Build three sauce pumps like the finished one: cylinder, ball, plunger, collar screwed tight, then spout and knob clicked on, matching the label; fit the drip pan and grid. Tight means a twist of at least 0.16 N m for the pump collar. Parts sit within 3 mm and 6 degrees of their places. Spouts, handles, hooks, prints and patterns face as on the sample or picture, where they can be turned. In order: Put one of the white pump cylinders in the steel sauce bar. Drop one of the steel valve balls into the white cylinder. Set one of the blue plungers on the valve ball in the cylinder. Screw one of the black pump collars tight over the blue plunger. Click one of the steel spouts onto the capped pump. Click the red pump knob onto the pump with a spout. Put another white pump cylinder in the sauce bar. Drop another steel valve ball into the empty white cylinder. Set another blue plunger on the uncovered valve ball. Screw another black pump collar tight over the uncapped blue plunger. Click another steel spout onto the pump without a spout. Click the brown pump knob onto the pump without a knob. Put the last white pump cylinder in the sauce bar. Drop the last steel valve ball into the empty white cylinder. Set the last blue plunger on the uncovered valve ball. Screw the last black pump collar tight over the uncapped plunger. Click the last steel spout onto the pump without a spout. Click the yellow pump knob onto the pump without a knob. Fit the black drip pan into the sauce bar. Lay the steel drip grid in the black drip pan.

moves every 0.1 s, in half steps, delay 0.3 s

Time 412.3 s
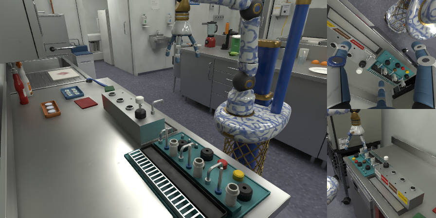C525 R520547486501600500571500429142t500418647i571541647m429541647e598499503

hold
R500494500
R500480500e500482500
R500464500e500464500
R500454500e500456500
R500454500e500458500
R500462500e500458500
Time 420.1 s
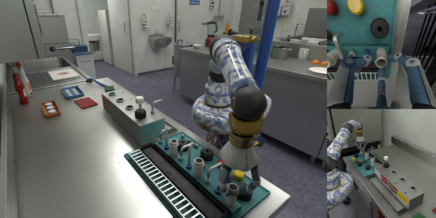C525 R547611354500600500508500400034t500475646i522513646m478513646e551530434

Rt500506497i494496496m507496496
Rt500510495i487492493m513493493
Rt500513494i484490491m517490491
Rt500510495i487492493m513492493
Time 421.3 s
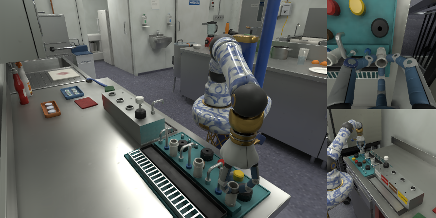C525 R547606354500600500508500400025t500479646i518510646m482510646e552529435

R485400522t500510496i488493494m512493494
R478402534t500511495i486492493m514492493
R472410545t500512495i484491492m516491492
R463418554
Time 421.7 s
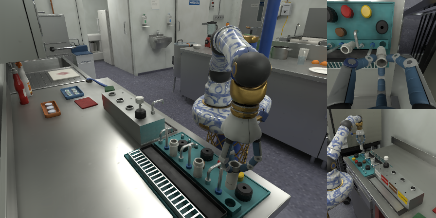C525 R545586357500600500508500400025t500479646i518510646m482510646e552523439

R459426561
R454434568502500501500
R450442573
R446450577
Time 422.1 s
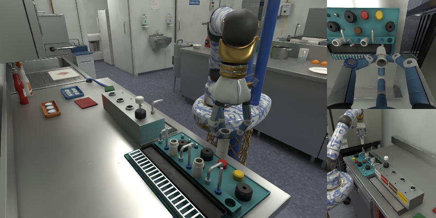C525 R538568367500600499508499400025t500480646i518510646m482510646e550512449

R445458579
R444464581
R444468583
R441472584
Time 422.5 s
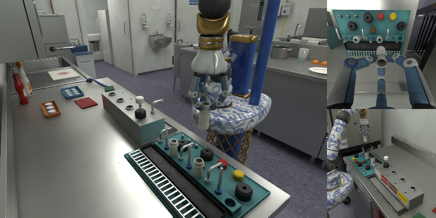C525 R526557384500600499508499400025t500480646i518510646m482510646e548502463

R441476584
R441482584502500501500
R441484584t500510496i487492493m514493493
R440486586t500511495i485491492m515492492
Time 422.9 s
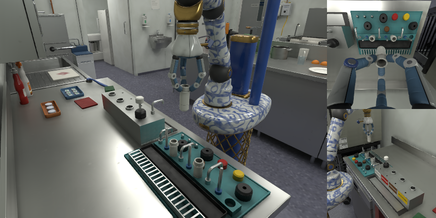C525 R513551402500600499508499400025t500480646i518510646m482510646e548495476

R440490586t500510496i487491493m514493493
R439492588t500511495i485491492m515492492
R439494588t500510496i487492493m514493493
R440498586i486491493
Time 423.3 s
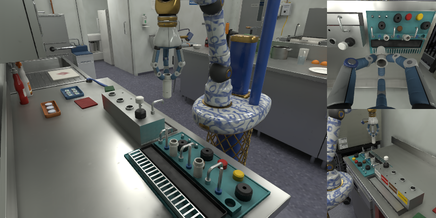C525 R500548420500600499508499400025t500479646i518510646m482510646e550492486

R438500585t500511495i485491492m515492492
R438504585
R440510586
R441518584i484491491m516491492
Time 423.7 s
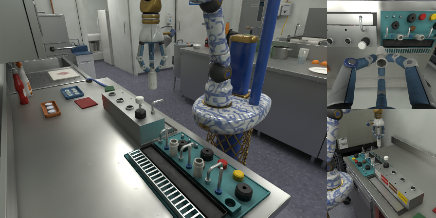C525 R486547439500600499508499400025t500479646i518510646m482510646e549491492

R442524582
R443534579e475506520
R446546576
R452562567
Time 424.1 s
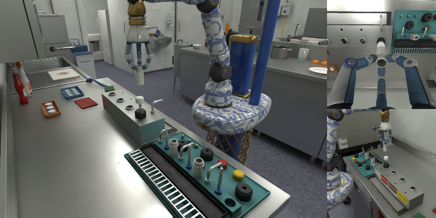C525 R473551457500600499508499400025t500480646i518510646m482510646e546491495

R460576557
R471586540
R483588528
R490572513
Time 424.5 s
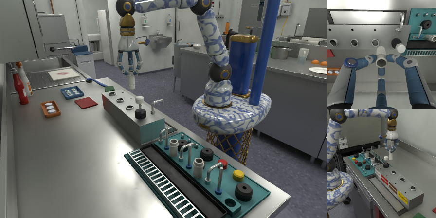C525 R462564472500600499508499400025t500480646i518510646m482510646e539493499

R497550503
R500524500
R502506501t500509496i487492493m514493493
hold
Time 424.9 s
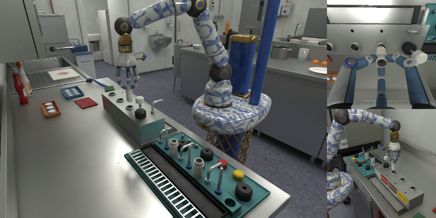C525 R459580476500600500508500400025t500480646i518510646m482510646e535495499

hold
hold
R498514495
R497530492
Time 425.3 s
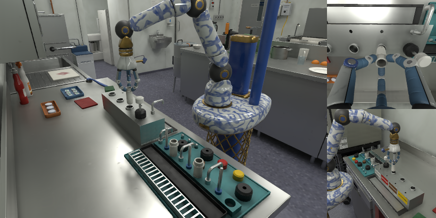C525 R460581476500600500508500400025t500479646i518510646m482510646e535495499

R496542494
R499548497
R500556500t500510496i486492493
R500560500t500511496i485491492m515492492
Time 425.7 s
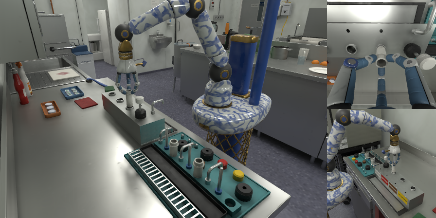C525 R459587475500600500508500400025t500479646i518510646m482510646e533496498

R500550500t500512495i484491491m516492491
R500534500
R502516501
hold
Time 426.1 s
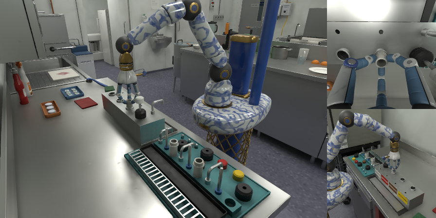C525 R459599475500600500508500400025t500479646i518510646m482510646e529499498

hold
R500500500t500509496i488493494m512494494
Rt500503499i496498498m504498498
Rt500499500i501500500m499500500
Rt500499500i501501500m499501500
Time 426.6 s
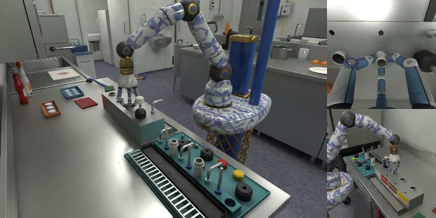C525 R459601475500600500508500400025t500479646i518510646m482510646e528499497

Rt500498500i502501500m498501500
Rt500498500i502501500m498501500
Rt500495500i505503500m495503500
Rt500495500
hold
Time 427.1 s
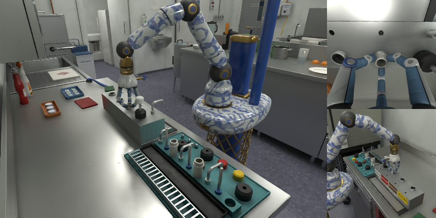C525 R459601475500600500508500400030t500477646i520511646m480511646e528499497

hold
hold
hold
R500478500t500505500i496498500m504498500
R502452501
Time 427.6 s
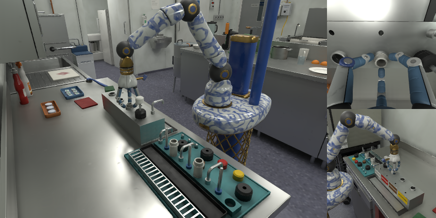C525 R459601475500600500508500400040t500472647i524514646m476514646e528499497

R507428498t500505500i496498500
R514410493500498500500t500505500i496498500m504498500
R529408481t500501500i500499500m500499500
R547418469500496500500t500504498i495497498m505497498
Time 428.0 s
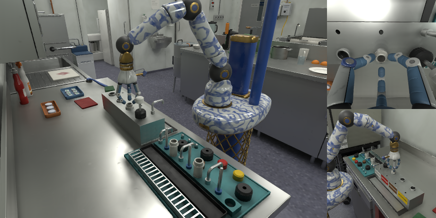C525 R459592475500600500508500400032t500476646i521512646m479512646e532497498

R564444457t500501500i499499500m501499500
R579474447501496498500t500502499i498499499m502499499
R587502444501496498500t500504499i495497498m505497498
R587520444501496498500t500508497i491495496m509495496
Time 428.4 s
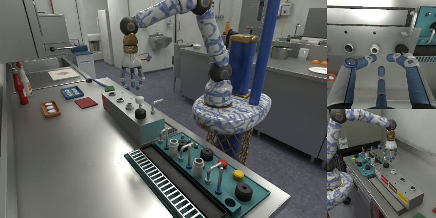C525 R469575468499600500510500401024t500480645i518510645m482510645e544491498

R584532445501496498500i491495496m509495496
R581540446t500497502i503502503m497502503
R581548448498496499500i506504504
R578552449498494499500
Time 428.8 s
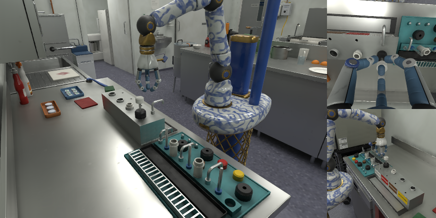C525 R488578456499600500513500401010t500486644i511506643m489506643e554488497

R576554450m497502501
R573556451501496498500
R573558451
R573560451498496499500
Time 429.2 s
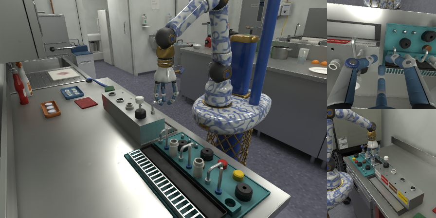C525 R505589445499600500516500401022t500481647i516510647m483510647e558488496

R572560453498496499500
R571562455498496499500
R567564456
R559564459498498499500
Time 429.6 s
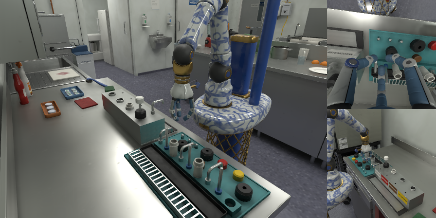C525 R521602435500600501519501402023t500481647i517510647m483510646e556489490

R538556474
R517544490
R505524498
hold
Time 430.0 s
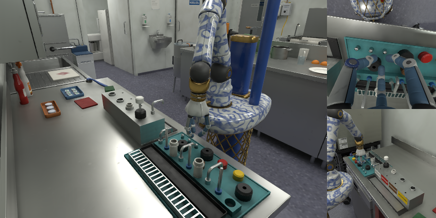C525 R534616427499600501520501402023t500481647i517510647m483510646e551493480

R500500500
hold
hold
R498514499
R497530497
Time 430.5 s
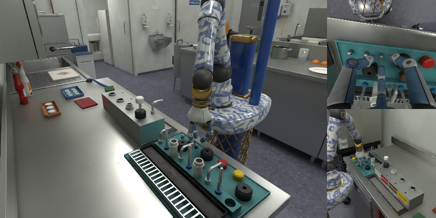C525 R534619427500600500520500402023t500481647i517510647m483510646e550494478

R497532497
R500524500
hold
R500502500
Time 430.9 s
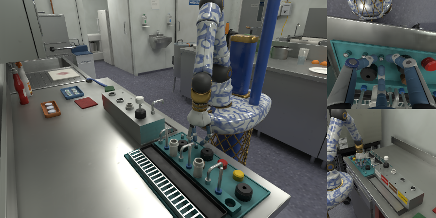C525 R534624426500600500520500402023t500481647i517510647m483510646e547496475

hold
R500500500t500505500i496497500m504498500
hold
Rt500505500i496497500m504498500
Rt500505500i495497500m504497500
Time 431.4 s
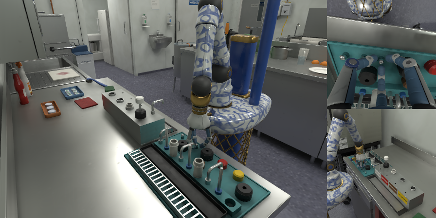C525 R534626426500600500520500402022t500481647i516510647m483510647e546497474

Rt500505500i495498500m504497500
Rt500500499i495497500m504497500
Rt500502499i498499499m502499499
Rt500506497i494496496m506497496
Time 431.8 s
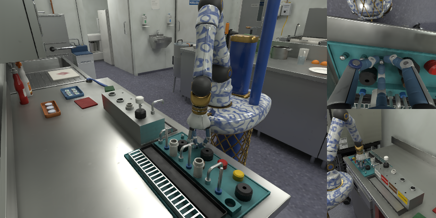C525 R534626426500600500520500402011t500487647i512507647m487507647e547497474

Rt500510496i490495493m510495494
Rt500510495i489494493m511494493
hold
hold
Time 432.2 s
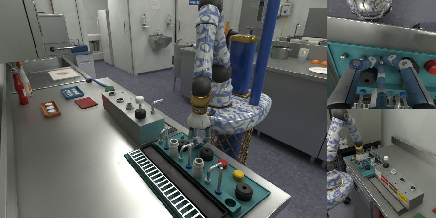C525 R534626426500600500520500402009t500487647i511506647m488507646e546497474

R497476503i489493494
R488452508
R467438524
R447434537
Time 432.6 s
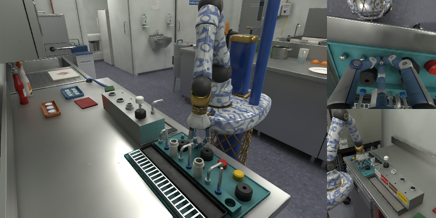C525 R534624426500600500520500402009t500488646i510506646m489507646e547496475

R433436544
R427440549
R424442550
R424442550
